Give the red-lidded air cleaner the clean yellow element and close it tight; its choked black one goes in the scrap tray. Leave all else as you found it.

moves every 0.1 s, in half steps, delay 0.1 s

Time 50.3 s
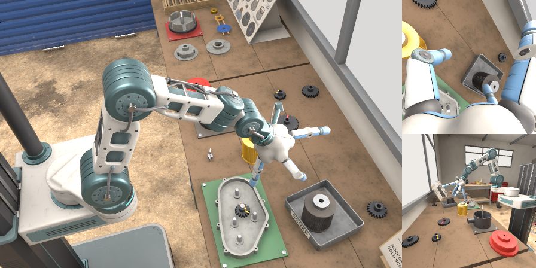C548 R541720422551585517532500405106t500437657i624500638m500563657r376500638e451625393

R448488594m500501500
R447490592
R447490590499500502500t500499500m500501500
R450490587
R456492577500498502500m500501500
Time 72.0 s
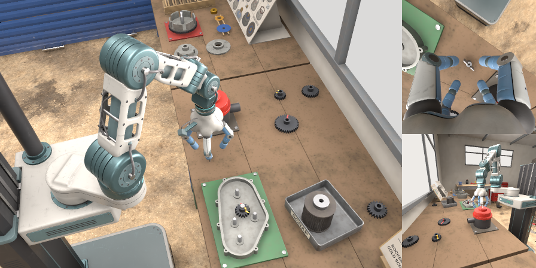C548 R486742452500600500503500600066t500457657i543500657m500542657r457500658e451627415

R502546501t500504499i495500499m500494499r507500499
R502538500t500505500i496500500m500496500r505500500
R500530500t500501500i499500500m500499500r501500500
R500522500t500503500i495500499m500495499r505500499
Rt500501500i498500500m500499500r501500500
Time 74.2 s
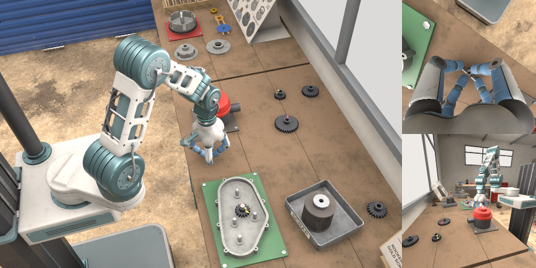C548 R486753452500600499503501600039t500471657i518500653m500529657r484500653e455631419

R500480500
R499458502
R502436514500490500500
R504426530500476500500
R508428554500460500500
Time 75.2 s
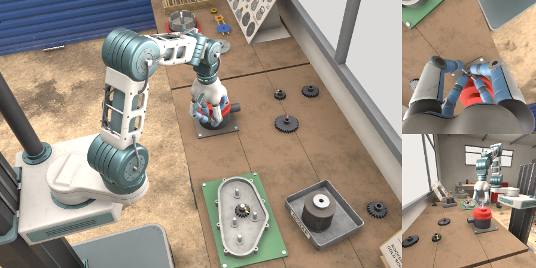C548 R488726472500600499452501587039t500471657i518500653m500529657r484500653e450627421

R510444580500440500500
R510446578500440500500
R508462570500446500500
R507482558500456500500
R505508534500474500500
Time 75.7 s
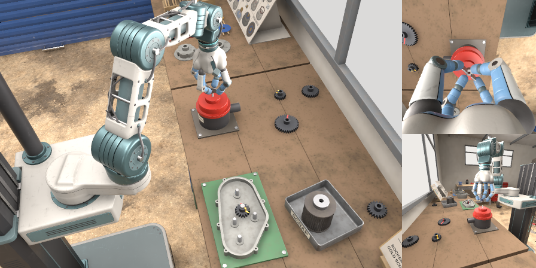C548 R490714493500600499413500549039t500471657i518500653m500529657r484500653e453630435

R501526512
R500520500
R500508500
hold
R500500500502500500500
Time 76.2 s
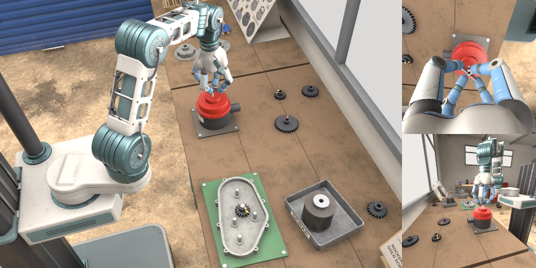C548 R491717495500600499411500545039t500471657i518500653m500529657r484500653e453632437

hold
hold
R498510499
R498518499
R500522498
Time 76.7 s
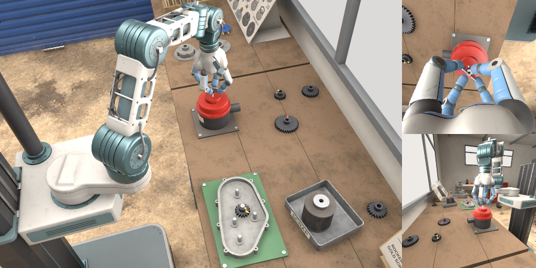C548 R490719495500600500411500545039t500471657i518500653m500529657r484500653e453632437

R500520500500508500500
R500512500500544500500
R500504500500584500500
R500502500500606500500
R500502500500610500500e500502500
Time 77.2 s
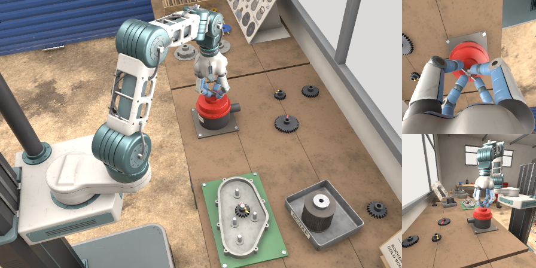C548 R490722495500600500444500583039t500471657i518500653m500529657r484500653e454632438

R500502500500610500500
R500502500500610500500
R500502500500610500500
R500502500500602500500
R500502500500566500500
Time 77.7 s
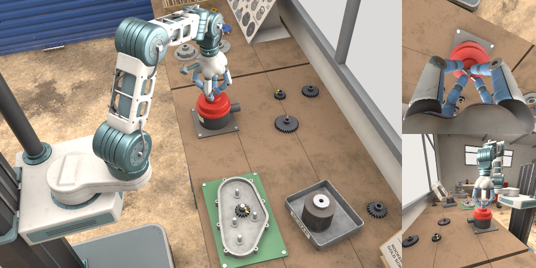C548 R490722495500600500538500592039t500471657i518500653m500529657r484500653e453631439

hold
R500502500500504500500
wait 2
Rt500506498m500491497
Rt500502499m500497499
Rt500499500i501500500m500501500r499500500
Rt500497500i503500500m500503500r497500500
Rt500495500i506500501m500505500r494500501
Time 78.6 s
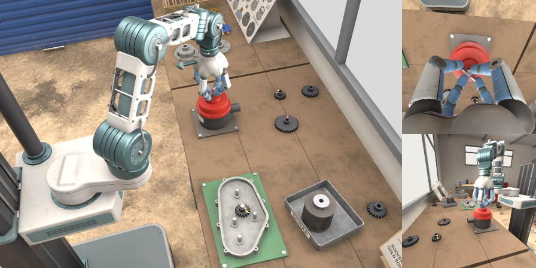C548 R490722495500600499549500587043t500469657i519500653m500531657r483500653e453631439

Rt500482500i522500503m500518500r477500503
Rt500480500i528500504m500520500r470500504
Ri525500503r473500503
hold
Ri508500500m500503500r492500500
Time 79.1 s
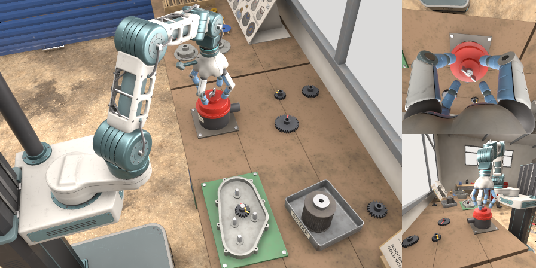C548 R490722495500600499548500588084t500448657i548500657m500551657r452500657e453631439

R502498500r496500500
R516496498i502500500
R532496494
R540498494
R540500494
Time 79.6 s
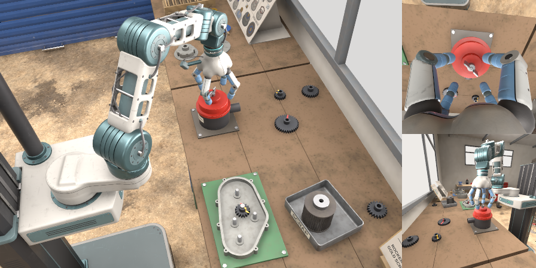C548 R496722494500600499548500588085t500448657i552500657m500552657r448500657e456632439

R544500495
R548500494
R545500482
R537500468
R520500456i496500500
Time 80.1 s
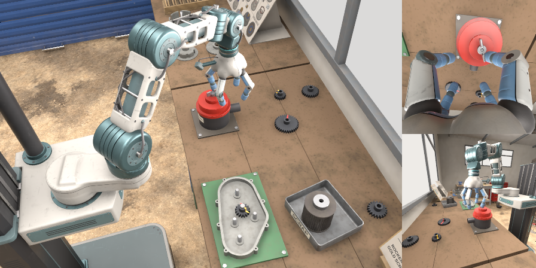C548 R506722491500600499548501588085t500448657i556500658m500552657r448500657e460635440

R500500451i494500500
R477500458i494500500
R459500469
R452500491i498500500
R453500512i501500500
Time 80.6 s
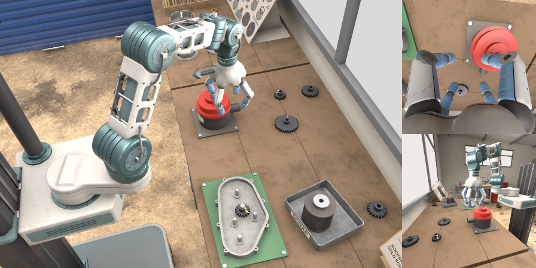C548 R501722482500600500549500587085t500448657i548500657m500552657r448500657e456630432

R465500532i503500500
R480500542i505500500
R502500547i506500500
R520502545i506500500
R536502528i506500500
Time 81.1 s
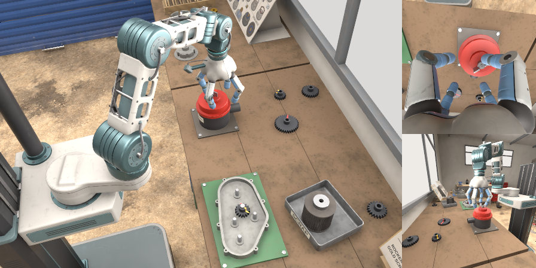C548 R498722491500600499548501588085t500448657i551500657m500552657r448500657e456632439

R546500511
R547500488i500500501
R538500470
R522500455i495500500
R504500450i492500500e498492459
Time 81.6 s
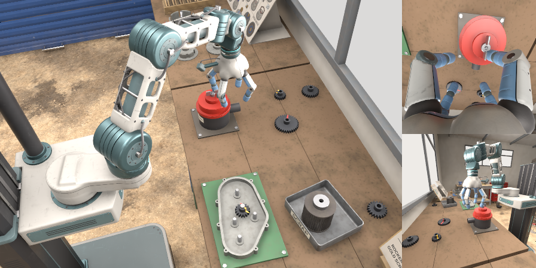C548 R508722489500600500548500587085t500448657i559500658m500552657r448500657e461634438

R477502452i491500499
R462500464i493500499
R452500490
R453500510
R464500530i502500501
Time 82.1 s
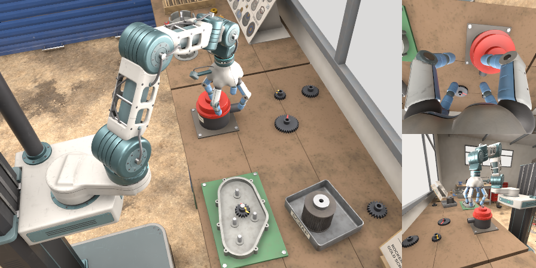C548 R500722482500600500549500587085t500448657i547500656m500552657r448500657e457631431

R476502543i504500501
R498502548i506500501
R517502543i507500501
R537500530i507500501
R547500513
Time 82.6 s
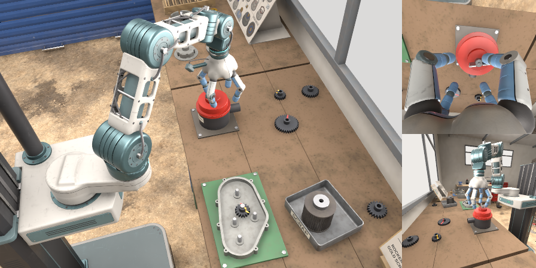C548 R500722493500600499548501588085t500448657i554500658m500552657r448500657e458633439

R547500490i501500500
R540500471i498500500
R525500459i495500500
R506500451i492500499
R480500454i491500499
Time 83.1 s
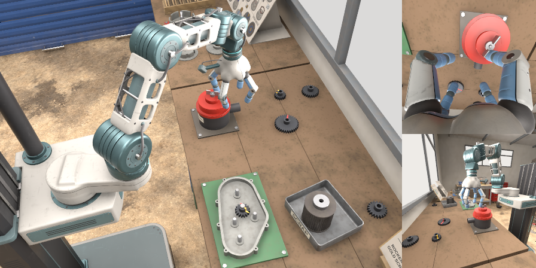C548 R508722486500600500549500587085t500448657i556500658m500552657r448500657e461634436

R464500464i493500499
R453500485
R452500506
R461500526i502500500
R475502541i504500501
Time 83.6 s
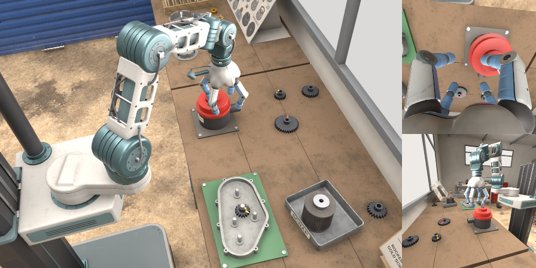C548 R498722483500600500548500587085t500448657i547500657m500552657r448500657e456630431

R497502546i506500501
R516502546i507500501
R533500533i506500501
R545500515i504500500
R548500494i501500500
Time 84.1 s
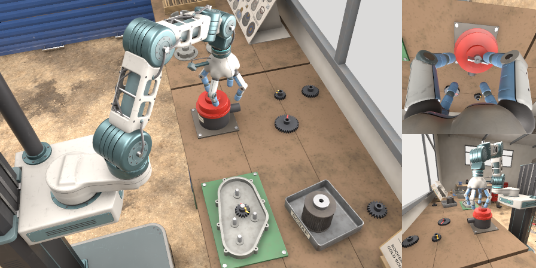C548 R502722493500600499548501588085t500448657i556500658m500552657r448500657e459634441

R541500473i498500500
R525500459i495500500
R508500450i493500500
R484502453i492500499
R466500463i493500499
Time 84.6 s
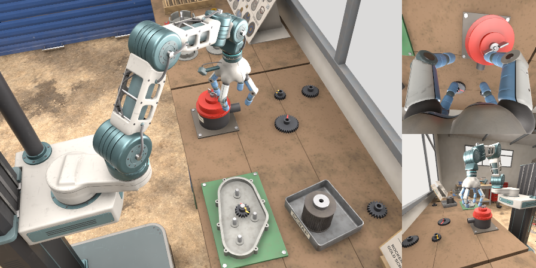C548 R507722485500600500549500587085t500448657i554500658m500552657r448500657e461634437

R453500485
R452500504i499500500
R461500524
R473502538i504500501
R487502538i505500501
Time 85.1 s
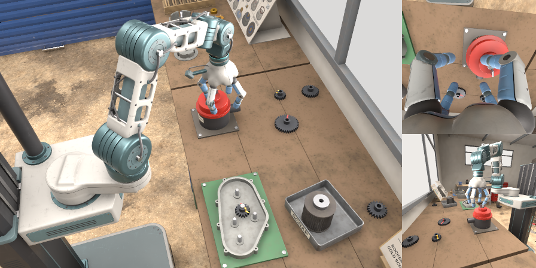C548 R497722486500600500548500588085t500448657i546500657m500552657r448500657e455630434

R497500530i507500501
Ri506500501
R503500505i506500500
Ri504500500
R500500502
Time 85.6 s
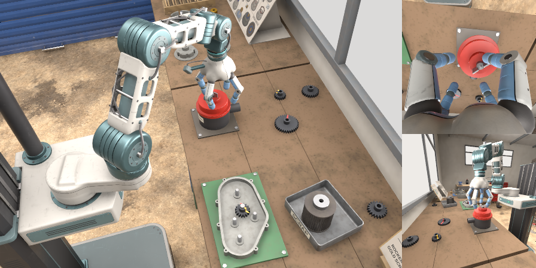C548 R496722490500600499548501588085t500448657i553500658m500552657r448500657e455631437

R498498500
R492488494
R486478487500498500500t500503500i497500500m500497500r503500500
R487476491500490500500i495500500m500495500r505500500
R490482502500480500500t500506499i489500499m500490499r509500499
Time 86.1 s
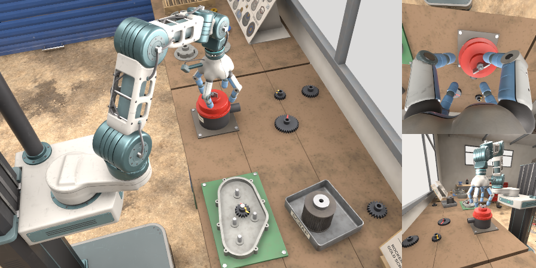C548 R494719488501600500545500589081t500450657i552500658m500550657r450500657e453629434

R492490510500474502500t500505500i495500500m500496500r504500500
R493494512500472502500t500504500i495500500m500496500r504500500
R495496512500472500500t500504501i496500501m500497501r503500501
R495496512498472500500t500504500i495500500m500496500r504500500
R495496512498472500500t500504500i495500500m500495500r504500500
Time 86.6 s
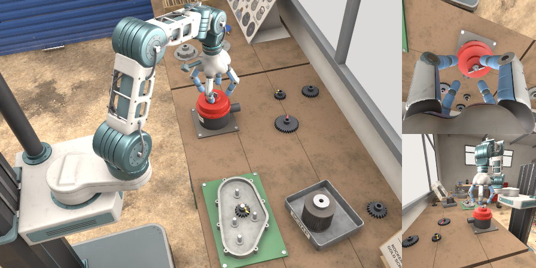C548 R492717491500600500522500598067t500457657i543500658m500543657r457500657e453629436

R494496510500474500500t500505500i494500500m500495500r504500500
R492496510500474500500t500504500i495500500m500495500r504500500e500506500
R493496512500472500500t500504500i495500500m500495500r504500500
R494496510500474500500t500504500i495500500m500495500r504500500
R496496509500480500500t500504500i495500500m500496500r504500500
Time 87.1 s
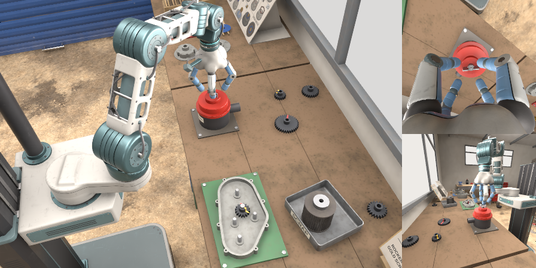C548 R491716494500600499497501600053t500463657i536500658m500535657r463500657e453630437

R497498505500488500500t500504500i497500500r504500500
Rt500502500i496500499m500497499
R500500500t500505499i492500497m500492498r507500498
Rt500501500i498500500m500498500r501500500
R500502500t500499501i502500501m500502501r499500501
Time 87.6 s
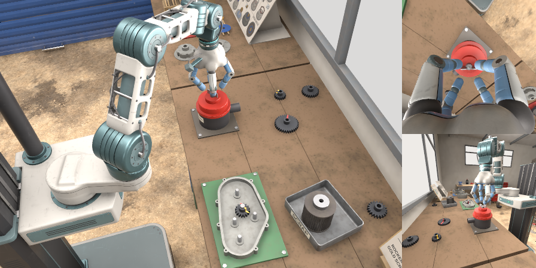C548 R490716495500600499492501600042t500469657i529500656m500529656r469500656e453630437

R500516500500498500500t500499500r498500501
R500528500500496500500i501500500m500501500
R500530500t500504499i495500499m500495499r504500499
R500522500t500504500i496500500m500496500r504500500
R500516498r504500500
